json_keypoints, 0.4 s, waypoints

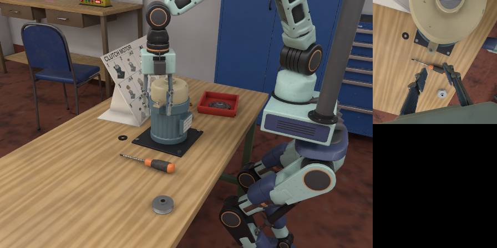R 393 343 183, 0 -1 -100, -81 -58 0, 51. Base. Camera -41 1136 606, 35 -82 -46, -91 -41 4
{"arm": {"points": [392.5, 344.0, 302.6, 421.6, 364.2, 182.5, 363.7, 322.6, 182.7]}, "base": [0.0, 0.0, 0.000]}

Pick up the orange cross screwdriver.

{"arm": {"points": [363.3, 393.6, 228.1, 368.6, 428.2, 108.0, 357.9, 358.0, 108.3]}, "base": [0.3, -0.8, 0.000]}
